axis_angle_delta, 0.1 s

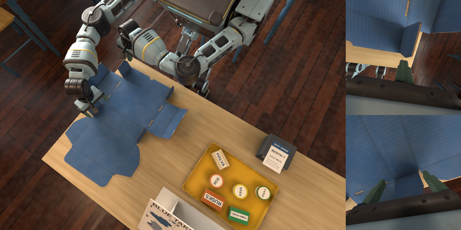R 686 -174 35, 1 0 -100, 99 -14 1, 100. L 386 -194 53, 10 -18 -98, 1 -98 18, 0. Base. Camera 776 349 946, -26 -20 -94, -54 84 -2

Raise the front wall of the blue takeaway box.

right position: -0.1 0.2 -2.0; rotation: 0.80 -0.06 -0.59 0.7
left position: 0.5 0.0 -0.1; rotation: -0.46 -0.89 0.04 0.1; gripper: 0.0
base: 0.0 0.0 0.0
